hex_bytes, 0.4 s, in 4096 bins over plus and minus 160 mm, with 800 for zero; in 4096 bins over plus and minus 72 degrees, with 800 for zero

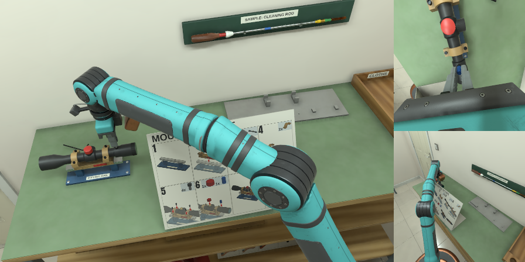R -318 760 710, 0 100 0, -15 0 99, 11. Base. Camera 1757, -5 72 70, 100 7 0

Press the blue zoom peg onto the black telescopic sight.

8027FF822800800800FF4800800800
